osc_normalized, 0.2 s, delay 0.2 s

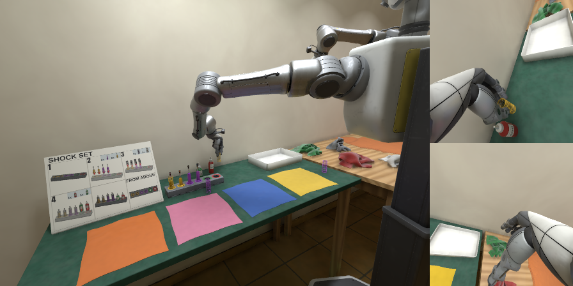R 561 31 498, 0 0 -100, 100 0 0, 104, tips 9 -10 133, 25 112 135, 7 113 135, -11 113 131. L 591 557 120, 0 1 -100, -92 40 0, 17, tips 15 -32 134, 26 -64 135, 7 -66 135, -11 -47 60. Base. Camera -537 626 482, 97 -4 -25, -6 -100 -6

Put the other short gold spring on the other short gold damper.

[0.000, 0.000, 0.000, 0.000, 0.000, 0.000, -1.00, 0.000, 0.000, 0.000, 0.000, 0.000, 0.000, 0.000, 0.000, 0.000, 0.000, 0.000, 0.000, -0.158, 0.115, 0.130, -0.004, 0.003, 0.044, 0.95, 0.000, 0.000, 0.000, 0.000, 0.000, 0.000, 0.000, 0.000, 0.000, 0.000, 0.000, 0.000, 0.000, 0.000, 0.000]
